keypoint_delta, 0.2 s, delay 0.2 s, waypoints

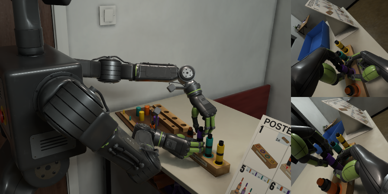R 212 584 1040, 84 28 47, 49 0 -87, 17, tips 15 30 124, 24 62 125, 7 62 125, -10 43 56, -22 41 51. L 220 536 1046, 0 100 -1, -67 1 74, 17, tips 15 -31 124, 24 -65 126, 6 -60 125, -10 -42 56, -22 -42 51. Base. Camera 1405, 1 36 93, 100 -2 0

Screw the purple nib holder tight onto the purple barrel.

R500499499507501489492501514t503530487i498487495m499486494r500500500l500500500 L499500498492500510511501496t500506500i500493500m500491500r500500501l501501501 B500500500
